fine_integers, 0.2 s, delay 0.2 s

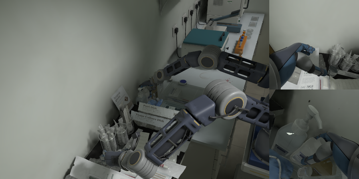R 952 -139 804, 14 11 -98, 98 -15 13, 72, tips 13 -3 104, 18 81 105, 4 81 105, -11 81 102. L 751 484 1044, 39 -63 -67, -85 -53 0, 75, tips 12 4 104, 18 -83 105, 4 -83 106, -11 -83 102. Camera 338 901 1791, 44 -65 -62, -87 -47 -12
95169,-13934,80425,23510,20437,2809,7161,1317,-318,10442,1768,8118,10541,353,8088,10517,-1073,8083,10248,75144,48378,104382,22343,-12375,9967,7471,1233,440,10397,1784,-8270,10549,358,-8312,10565,-1073,-8303,10173

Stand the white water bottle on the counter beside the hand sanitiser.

94991,-13850,82030,23598,20332,2793,7159,1223,-298,10448,1766,8079,10549,356,8110,10524,-1068,8203,10233,75150,48376,104379,22343,-12373,9966,7495,1227,442,10393,1778,-8348,10544,365,-8405,10564,-1065,-8374,10237
